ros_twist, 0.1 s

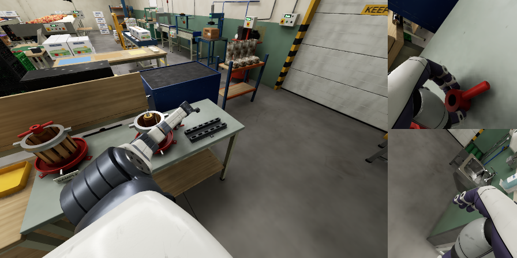R 491 -425 548, 0 0 -100, 100 0 0, 96, tips 15 -12 123, 21 106 124, 4 106 125, -13 107 122, -28 104 102. L 469 686 24, -23 4 -97, -18 -98 0, 28, tips 15 -24 124, 23 -68 125, 7 -67 125, -10 -40 60, -21 -40 55. Head 50 43. Camera 105 64 649, 48 56 -68, 76 -65 0

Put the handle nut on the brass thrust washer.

right_twist: {linear: {x: 0.000, y: 0.000, z: 0.000}, angular: {x: 0.00, y: 0.00, z: 0.00}}
right_gripper: {position: 0.096}
right_thumb: {thumb_x: 0.000, thumb_y: 0.000, thumb_z: 0.000}
right_index: {index_x: 0.000, index_y: 0.000, index_z: 0.000}
right_middle: {middle_x: 0.000, middle_y: 0.000, middle_z: 0.000}
right_ring: {ring_x: 0.000, ring_y: 0.000, ring_z: 0.000}
right_little: {little_x: 0.000, little_y: 0.000, little_z: 0.000}
left_twist: {linear: {x: -0.002, y: 0.001, z: 0.153}, angular: {x: -0.02, y: 0.01, z: -0.17}}
left_gripper: {position: 0.014}
left_thumb: {thumb_x: 0.000, thumb_y: -0.019, thumb_z: -0.009}
left_index: {index_x: 0.000, index_y: 0.011, index_z: -0.008}
left_middle: {middle_x: -0.007, middle_y: 0.021, middle_z: -0.009}
left_ring: {ring_x: 0.000, ring_y: 0.000, ring_z: 0.000}
left_little: {little_x: 0.000, little_y: 0.000, little_z: 0.000}
head: {pan: 0.00, tilt: 0.00}
